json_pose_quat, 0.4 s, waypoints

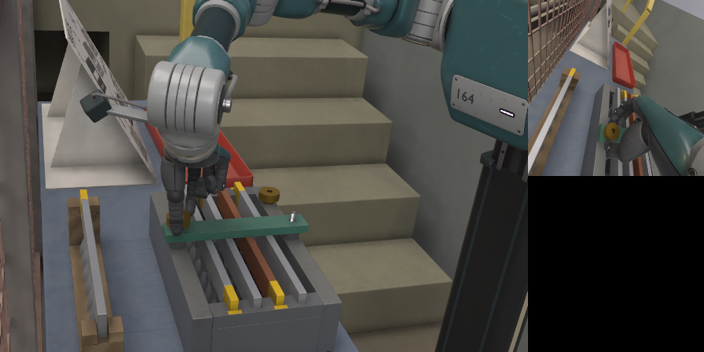R 569 -83 121, 1 0 -100, -64 -77 -1, 36, tips 15 21 124, 23 72 125, 6 73 125, -10 41 66, -21 39 59. Base. Camera 968 572 549, -57 -70 -43, -80 59 10
{"arm": {"position": [0.569, -0.083, 0.121], "rotation": [0.003, -0.941, 0.338, -0.002], "gripper": 0.036, "thumb": [0.015, 0.021, 0.124], "index": [0.023, 0.072, 0.125], "middle": [0.006, 0.073, 0.125], "ring": [-0.010, 0.041, 0.066], "little": [-0.021, 0.039, 0.059]}, "base": [0.000, 0.000, 0.000]}

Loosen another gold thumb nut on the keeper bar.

{"arm": {"position": [0.572, -0.083, 0.121], "rotation": [0.004, -0.677, 0.736, -0.001], "index": [0.023, 0.073, 0.125], "middle": [0.007, 0.073, 0.125], "ring": [-0.010, 0.040, 0.066], "little": [-0.021, 0.039, 0.060]}}
